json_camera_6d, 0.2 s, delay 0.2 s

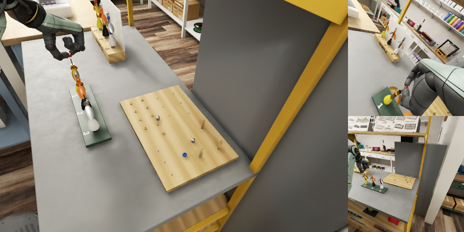R -338 -195 715, -4 68 73, 59 -57 57, 0, tips 22 41 129, 25 67 131, 8 54 77, -13 51 69. Base. Camera 570, 6 -70 -72
{"arm": {"position": [-0.338, -0.195, 0.715], "rotation": [-0.805, -0.455, 0.381, 0.592, -0.569, 0.571], "gripper": 0.000, "thumb": [0.022, 0.041, 0.129], "index": [0.025, 0.067, 0.131], "middle": [0.008, 0.054, 0.077], "ring": [-0.013, 0.051, 0.069]}, "base": [0.000, 0.000, 0.000]}

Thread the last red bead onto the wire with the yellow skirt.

{"arm": {"position": [-0.339, -0.194, 0.717], "rotation": [-0.805, -0.456, 0.381, 0.592, -0.569, 0.571], "gripper": 0.000, "thumb": [0.022, 0.044, 0.128], "index": [0.025, 0.064, 0.129], "middle": [0.009, 0.054, 0.079], "ring": [-0.013, 0.050, 0.070]}, "base": [0.000, 0.000, 0.000]}
